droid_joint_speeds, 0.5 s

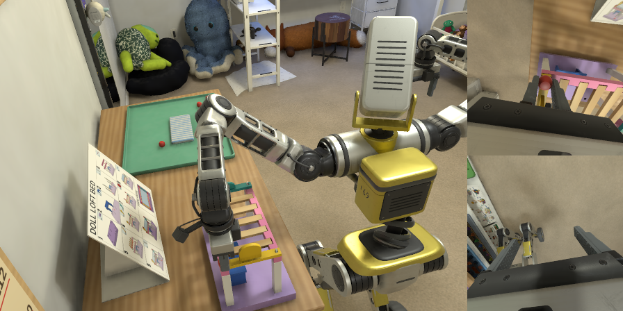R joints -5 115 28 116 -58 97 -145, 320 -338 220, 0 0 -100, 0 -100 0, 110. L joints 159 49 27 100 52 84 -85, -179 514 205, 0 0 -100, 100 -8 0, 25. Torso joints 235. Base. Camera -725 569 913, 79 -15 -60, -24 -97 -8

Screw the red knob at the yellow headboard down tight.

[0.00, 0.00, 0.00, 0.00, 0.00, 0.00, 0.00, 0.00, 0.00, -0.01, -0.01, 0.01, 0.01, -0.01, -0.01, 0.63, 0.000, 0.000, 0.000, 0.000]
